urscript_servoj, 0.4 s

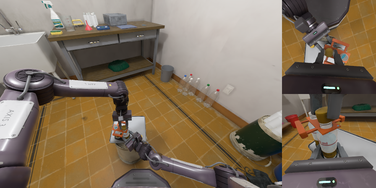R joints 17 25 -80 91 20 -15 -150, 425 113 462, 64 66 -40, 72 -70 0, 49. L joints 98 23 -120 91 -69 23 160, 427 113 567, -30 -2 -95, -7 100 0, 30. Torso joints 434. Base. Camera 136 1 1149, 72 0 -69, 0 -100 0
servoj([0.3047, 0.4330, -1.3889, 1.5912, 0.3511, -0.2582, -2.6216]) # right
rq_move(141) # right
servoj([1.7177, 0.4066, -2.0915, 1.5943, -1.2102, 0.4080, 2.7933]) # left
rq_move(186) # left
set_torso([0.434])
set_base([0.000, 0.000, 0.0000])

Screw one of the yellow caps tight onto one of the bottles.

servoj([0.3036, 0.4347, -1.3910, 1.5923, 0.3544, -0.2543, -2.6250]) # right
rq_move(149) # right
servoj([1.6750, 0.3407, -2.1149, 1.4476, -1.2536, 0.5410, 2.6967]) # left
rq_move(206) # left
set_base([0.000, 0.000, -0.0001])
